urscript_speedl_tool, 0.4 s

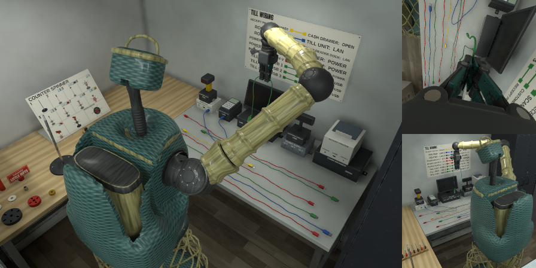R 293 869 1432, 0 100 0, 67 0 74, 2. Base. Camera 1314, -2 65 76, 100 3 0

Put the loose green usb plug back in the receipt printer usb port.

speedl(in_tool([-0.035, -0.028, 0.101, 0.00, 0.00, 0.00]), a=5)
rq_move(255)
set_base([0.000, 0.000, 0.000])
